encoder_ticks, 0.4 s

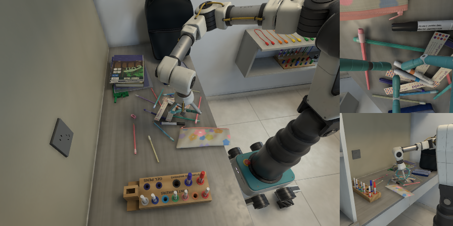R joints 74 52 -86 103 -109 97 -80, 446 -271 10, -12 -26 -96, 67 -73 11, 21, tips 0 -17 167, 15 9 168, -15 8 167. Torso joints 309. Base. Camera 622 250 697, -12 -60 -79, -97 23 -3
2885,2642,1072,3217,807,3157,1136,21,0,-17,167,15,9,168,-15,8,167,309,0,0,2048

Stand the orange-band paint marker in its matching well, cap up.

2859,2646,1061,3206,784,3124,1130,21,0,-16,168,15,9,168,-14,9,168,309,0,0,2048
